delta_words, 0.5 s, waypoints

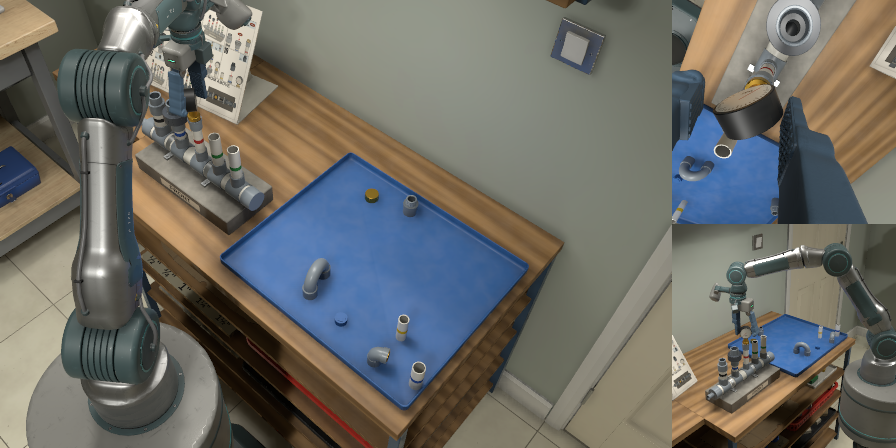R -289 937 1123, 0 100 -1, 43 1 90, 65. Base. Camera 1209, 1 78 63, 100 -1 0

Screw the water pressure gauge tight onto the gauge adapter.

R left 29 near 2 ccw 62 B500500500
